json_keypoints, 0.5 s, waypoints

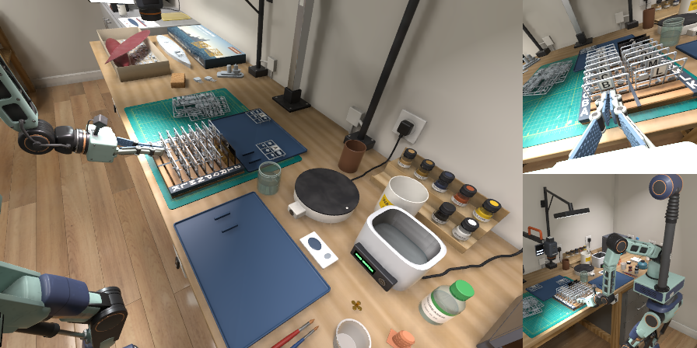R 402 346 828, 89 0 -46, 0 -100 -1, 3. Base. Camera 322 -351 1338, 42 60 -68, 85 -52 6
{"arm": {"points": [295.2, 346.0, 882.8, 401.9, 357.8, 827.8, 401.9, 335.0, 827.7]}, "base": [0.0, 0.0, 0.000]}

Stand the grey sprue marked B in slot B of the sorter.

{"arm": {"points": [295.9, 346.1, 883.2, 402.2, 363.2, 827.6, 402.2, 329.2, 827.5]}, "base": [-0.5, -0.7, 0.000]}
